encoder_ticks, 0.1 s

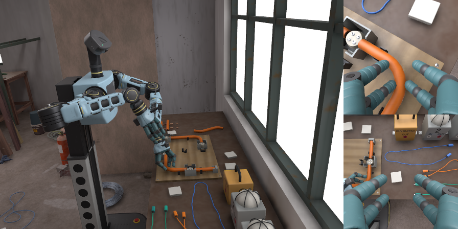R joints 76 112 -63 137 -90 70 -61, 388 -385 320, 49 1 -87, 0 -100 -1, 42, tips 19 -29 131, 19 29 131, -19 29 131, -19 -28 131. L joints 76 -9 -113 79 -125 47 -43, 405 -197 54, 28 -39 -88, -85 -52 -5, 35, tips 19 25 131, 19 -26 131, -19 -15 129, -19 14 129. Torso joints 776. Base. Camera 469 -1490 832, -2 94 -35, 100 0 -6
2916,3318,1333,3611,1028,2844,1357,42,19,-29,131,19,29,131,-19,29,131,-19,-28,131,2912,1951,765,2949,626,2585,1556,35,19,25,131,19,-26,131,-19,-15,129,-19,14,129,776,0,0,2048

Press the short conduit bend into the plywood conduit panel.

2915,3317,1333,3611,1028,2844,1356,42,19,-29,131,19,29,131,-19,28,130,-19,-29,131,2893,1943,754,2925,616,2570,1553,35,19,26,131,19,-25,131,-19,-2,123,-19,2,124,776,0,0,2048
